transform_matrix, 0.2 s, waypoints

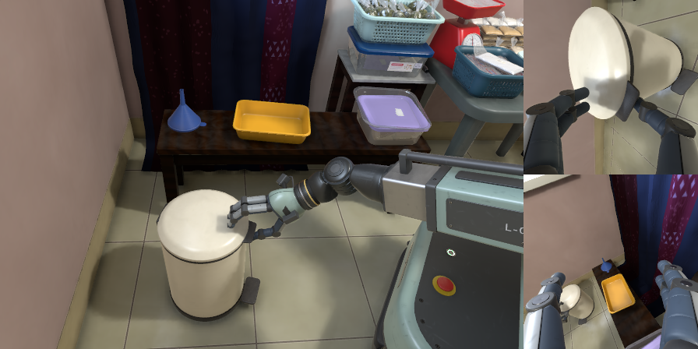R 599 -284 748, 86 25 -44, 17 -96 -21, 126, tips 0 -75 146, 12 74 147, -12 74 147. L 630 173 299, 64 42 -65, -54 -36 -76, 60, tips 0 39 145, 12 -38 146, -12 -38 146. Camera 389 614 934, 32 -66 -68, -87 -49 7
right matrix: 0.474 0.173 0.863 0.599 -0.104 -0.963 0.249 -0.284 0.874 -0.208 -0.438 0.748; gripper: 0.126; thumb: 0.000 -0.075 0.146; index: 0.012 0.074 0.147; middle: -0.012 0.074 0.147
left matrix: 0.554 -0.537 0.636 0.630 -0.832 -0.359 0.423 0.173 0.001 -0.764 -0.646 0.299; gripper: 0.060; thumb: 0.000 0.039 0.145; index: 0.012 -0.038 0.146; middle: -0.012 -0.038 0.146

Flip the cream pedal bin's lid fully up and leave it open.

left matrix: 0.566 -0.532 0.630 0.637 -0.825 -0.366 0.431 0.176 0.001 -0.764 -0.646 0.331; thumb: 0.000 0.039 0.146
